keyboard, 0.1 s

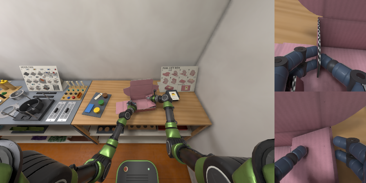R 151 758 605, -10 70 71, 99 0 14, 41, tips 0 -30 146, 12 28 147, -12 29 147. L -62 795 557, -13 47 87, 99 1 14, 0, tips 0 4 143, 12 -10 146, -12 -9 146. Base. Head 0 48. Camera 838, 0 74 67, 100 0 0

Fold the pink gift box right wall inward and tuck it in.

R> f2 j1 x1
